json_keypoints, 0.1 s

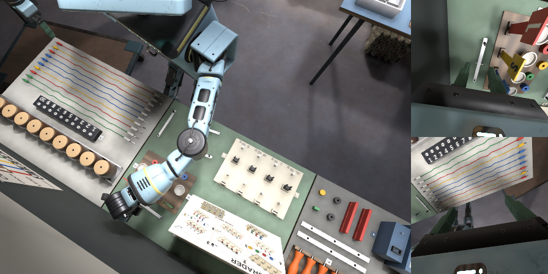R 362 -338 381, 0 0 -100, 0 -100 0, 110. L 647 340 100, -1 0 -100, -99 -11 1, 40. Base. Camera 491 577 1107, -24 -20 -95, -63 78 0
{"right": {"points": [361.7, -337.9, 501.0, 361.8, -272.8, 381.1, 361.9, -402.8, 380.9]}, "left": {"points": [648.2, 339.9, 220.4, 617.1, 336.4, 100.8, 676.4, 342.8, 100.0]}, "base": [0.0, 0.0, 0.000]}

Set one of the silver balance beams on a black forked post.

{"right": {"points": [361.4, -337.6, 500.8, 361.5, -272.4, 380.9, 361.6, -402.4, 380.7]}, "left": {"points": [652.4, 339.5, 185.4, 622.0, 336.9, 65.6, 681.3, 342.6, 65.2]}, "base": [-0.1, 0.1, 0.000]}
